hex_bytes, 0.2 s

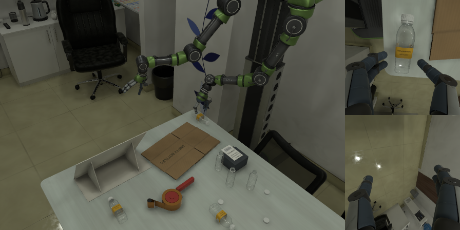R -252 1149 1694, -54 82 -20, -61 -54 -57, 126, tips 0 -75 146, 12 74 147, -12 74 147. L 234 1294 1691, 0 100 -1, -79 0 -62, 64, tips 0 41 145, 12 -40 147, -12 -40 147. Base. Camera 2131, 1 62 78, 100 -2 0

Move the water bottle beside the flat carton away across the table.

7F181D7FB7F67FC80000080080080080080080080080080080680D98A80080080090C8007F380080080D80080080D8007FD8057FF
